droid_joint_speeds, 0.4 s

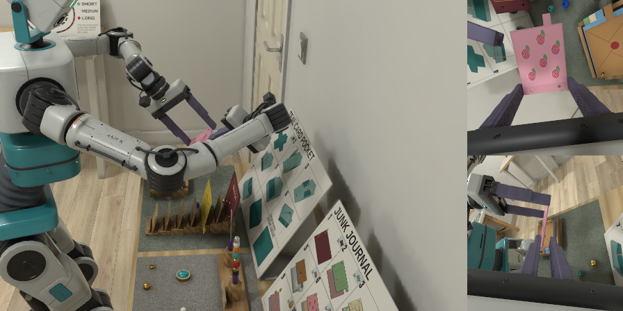R joints 66 48 -52 68 -56 102 -23, 480 -217 194, -26 78 -57, 62 -31 -72, 17. L joints 87 11 -88 109 -132 81 -24, 485 -92 163, 59 -28 -76, -60 47 -64, 89. Torso joints 341. Base. Camera -60 -1413 865, 39 79 -48, 90 -43 2

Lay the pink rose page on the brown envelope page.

[0.08, 0.32, 0.05, 0.18, -0.18, 0.18, -0.31, 0.86, 0.01, -0.05, 0.16, -0.19, 0.62, 0.27, -0.05, 0.38, 0.000, 0.000, 0.000, 0.000]
